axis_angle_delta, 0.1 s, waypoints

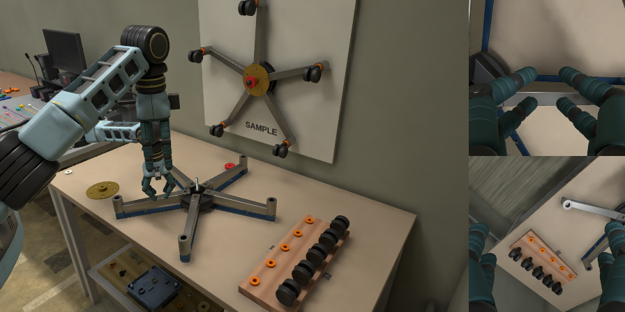R 474 35 398, 0 0 -100, 0 100 0, 112, tips 19 -66 131, 19 66 131, -19 66 131, -19 -66 131. L 443 326 98, 1 0 -100, -100 -9 -1, 21, tips 19 19 130, 19 -18 130, -19 -18 130, -19 18 130. Base. Camera 510 -621 715, 17 87 -46, 98 -20 -1

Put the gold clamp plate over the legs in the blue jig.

right position: 0.0 0.0 0.0; rotation: 0.34 -0.92 0.19 0.1
left position: -6.7 6.5 -0.7; rotation: -0.02 0.04 1.00 15.9; gripper: 2.6; thumb: 0.1 0.2 0.1; index: 0.0 -0.4 0.1; middle: 0.0 -0.4 0.0; ring: 0.0 0.3 0.1
base: 0.0 0.0 0.0
